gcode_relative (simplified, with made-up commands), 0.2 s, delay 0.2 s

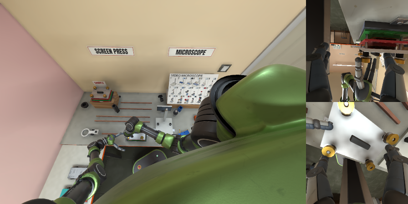R 367 0 110, 0 -18 -98, 8 -98 18, 126, tips 0 -79 143, 12 74 147, -12 74 146. L 367 99 72, -46 -79 -40, 86 -51 2, 126, tips 0 76 145, 12 -74 147, -12 -74 147. Base. Camera 89 -33 1021, 46 -26 -85, -49 -87 0

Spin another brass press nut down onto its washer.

T1 G91 G1 X6.7 Y-8.8 Z0.2 A0.0 B0.0 C0.0 S122.7
T1 M100 (thumb) 0.0 1.3 0.7
T2 G91 G1 X0.3 Y0.3 Z-0.2 A0.0 B0.0 C0.0 S125.6
